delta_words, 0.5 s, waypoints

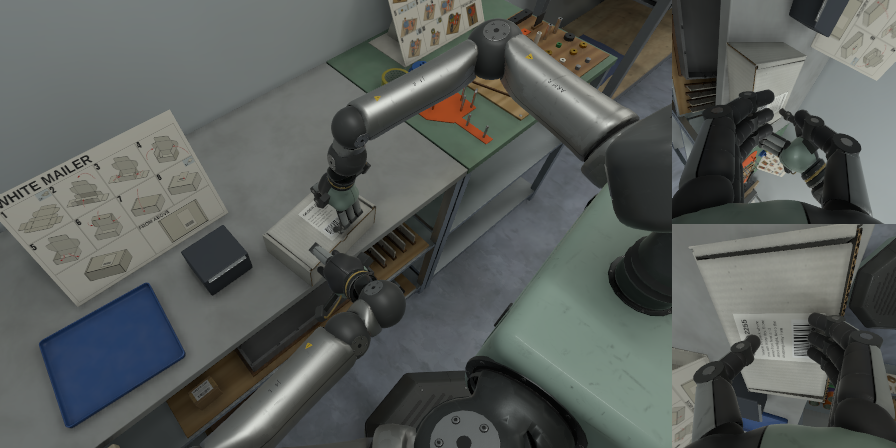R -24 859 607, -15 98 12, 74 19 -64, 56, tips 0 -37 145, 23 36 147, 0 36 147, -23 36 147. L -38 790 444, -44 57 69, -61 -76 24, 24, tips 0 21 145, 23 -20 147, 0 -20 147, -23 -20 147. Base. Camera 961, -1 83 56, 100 2 0

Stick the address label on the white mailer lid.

R right 7 up 24 away 9 tipaway 0 open 17t500492500i500513501m500512501r500511500 L left 18 up 2 near 7 cw 3 tipright 1 open 13t500508500i500492500m500492500r500492500 B500500500
